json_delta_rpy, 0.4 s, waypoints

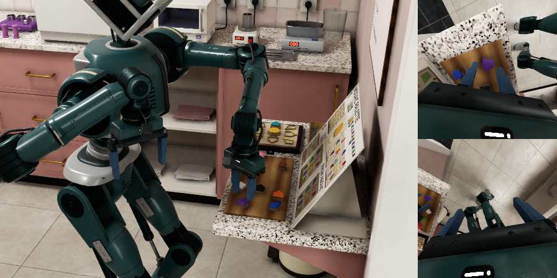R 255 -341 228, 0 0 -100, -55 -83 0, 110. L 433 -95 53, 1 0 -100, -92 39 0, 43. Base. Camera 837 -1337 896, -33 82 -46, 93 38 0

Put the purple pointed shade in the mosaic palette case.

{"right": {"position": {"x": -0.1, "y": -0.3, "z": -0.2}}, "left": {"position": {"x": 0.2, "y": -0.3, "z": -24.4}, "rotation": {"roll": 0.3, "pitch": -0.5, "yaw": 2.3}}}
